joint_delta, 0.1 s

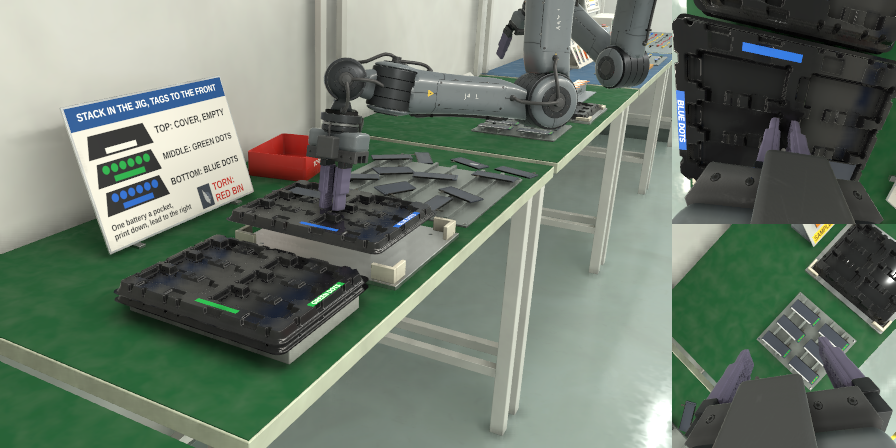R joints -2 0 28 124 2 -94 -1, 427 -459 228, 41 -23 -88, -46 -89 2, 94. L joints -9 -1 55 108 -12 -95 58, 224 585 85, -3 18 -98, 98 18 0, 15. Torso joints 549. Base. Camera -527 1456 481, 61 -71 -36, -76 -65 1

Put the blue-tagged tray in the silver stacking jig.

R500499500500500500500500 L468481451522512511538496
